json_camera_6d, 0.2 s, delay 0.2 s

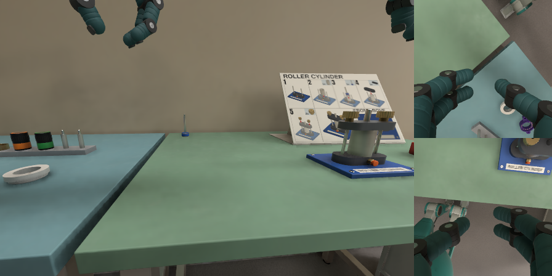R 246 -138 175, -1 97 23, 97 -5 24, 27, tips 0 -24 145, 12 20 146, -12 20 146. L -110 -136 184, -1 98 22, -65 16 -74, 24, tips 0 23 145, 12 -19 146, -12 -19 146. Base. Head 1 13. Camera 141, 0 -98 -22
{"right": {"position": [0.246, -0.138, 0.175], "rotation": [-0.241, -0.227, 0.944, 0.971, -0.050, 0.235], "gripper": 0.027, "thumb": [0.000, -0.024, 0.145], "index": [0.012, 0.020, 0.146], "middle": [-0.012, 0.020, 0.146]}, "left": {"position": [-0.110, -0.136, 0.184], "rotation": [0.760, 0.147, -0.633, -0.650, 0.162, -0.742], "gripper": 0.024, "thumb": [0.000, 0.023, 0.145], "index": [0.012, -0.019, 0.146], "middle": [-0.012, -0.019, 0.146]}, "base": [0.000, 0.000, 0.000], "head": [0.024, 0.223]}

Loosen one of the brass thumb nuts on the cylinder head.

{"right": {"position": [0.248, -0.137, 0.177], "rotation": [-0.240, -0.226, 0.944, 0.971, -0.048, 0.236], "gripper": 0.029, "thumb": [0.000, -0.024, 0.146], "index": [0.012, 0.022, 0.146], "middle": [-0.012, 0.022, 0.146]}, "left": {"position": [-0.108, -0.136, 0.186], "rotation": [0.760, 0.147, -0.633, -0.650, 0.160, -0.743], "gripper": 0.029, "thumb": [0.000, 0.024, 0.145], "index": [0.012, -0.022, 0.147], "middle": [-0.012, -0.022, 0.147]}, "base": [0.032, -0.041, -0.071], "head": [0.024, 0.223]}
